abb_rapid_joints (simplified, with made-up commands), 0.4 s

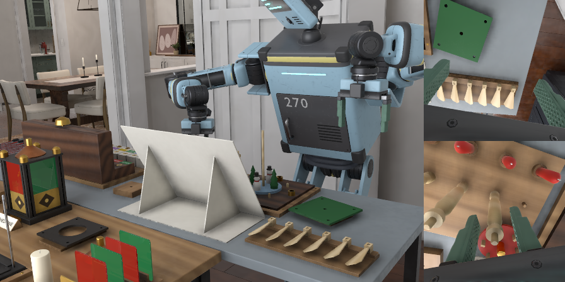R joints 92 64 -77 125 80 -91 32, 398 -286 109, 0 0 -100, -47 88 0, 40. L joints 146 61 -111 109 -73 93 -140, 450 330 281, 0 0 -100, 11 99 0, 110. Torso joints 438. Base. Camera 1658 789 551, -76 -61 -24, -62 78 -4
T_ROB_R: MoveAbsJ [92.4,63.6,-76.8,124.7,79.7,-90.9,32.0], v10, fine, tool0;
T_ROB_R: g_MoveTo 40.0;
T_ROB_L: MoveAbsJ [145.8,60.9,-110.8,109.3,-72.9,92.9,-140.2], v10, fine, tool0;
T_ROB_L: g_MoveTo 110.0;
Set_torso [438.3];
Set_base [0.0,0.0,0.0];

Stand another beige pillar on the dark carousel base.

T_ROB_R: MoveAbsJ [91.9,63.6,-77.0,124.8,79.0,-90.5,32.1], v10, fine, tool0;
T_ROB_R: g_MoveTo 0.0;
Set_base [-0.1,-0.1,0.0];
